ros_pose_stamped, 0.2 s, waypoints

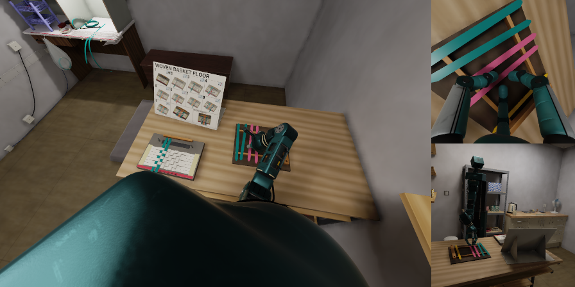R 543 200 63, 41 29 -87, 85 -46 25, 22, tips 0 -19 152, 17 10 153, -17 10 153. Base. Head 44 58. Camera 80 48 766, 38 37 -85, 70 -71 0
pose: {position: {x: 0.5428, y: 0.2001, z: 0.0634}, orientation: {x: -0.816, y: -0.518, z: -0.258, w: 0.013}}
gripper: {position: 0.0224}
thumb: {thumb_x: 0.0000, thumb_y: -0.0195, thumb_z: 0.1525}
index: {index_x: 0.0172, index_y: 0.0099, index_z: 0.1528}
middle: {middle_x: -0.0167, middle_y: 0.0096, middle_z: 0.1527}
base: {forward: 0.0000, left: 0.0000, turn_left: 0.000}
head: {pan: 0.776, tilt: 1.016}

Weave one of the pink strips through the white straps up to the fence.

pose: {position: {x: 0.5497, y: 0.1948, z: 0.0593}, orientation: {x: -0.817, y: -0.516, z: -0.258, w: 0.009}}
gripper: {position: 0.0227}
thumb: {thumb_x: 0.0000, thumb_y: -0.0193, thumb_z: 0.1525}
index: {index_x: 0.0174, index_y: 0.0099, index_z: 0.1527}
middle: {middle_x: -0.0166, middle_y: 0.0100, middle_z: 0.1526}
base: {forward: 0.0003, left: 0.0000, turn_left: 0.000}
